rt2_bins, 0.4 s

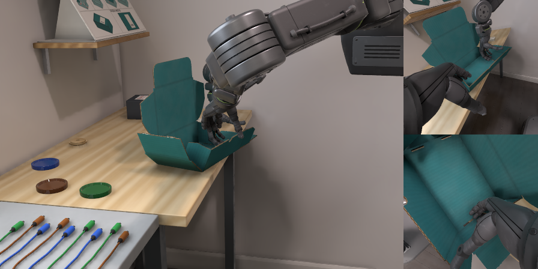R 471 -146 813, -63 -4 -78, 77 13 -63, 81, tips 13 -28 91, 16 73 104, 2 72 105, -11 68 104, -24 61 92. L 386 89 909, -15 -34 -93, -86 51 -5, 76, tips 13 2 106, 17 -84 106, 4 -88 105, -10 -90 102, -24 -88 86. Base. Camera 20 1153 1221, 37 -89 -28, -93 -37 -3

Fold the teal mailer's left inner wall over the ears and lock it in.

0 128 128 128 128 132 128 1 128 128 128 128 128 128 128 128 128 128 128 128 128 128 128 127 114 132 112 146 168 0 128 128 128 128 128 128 128 128 128 128 128 128 128 128 128 128 128 128
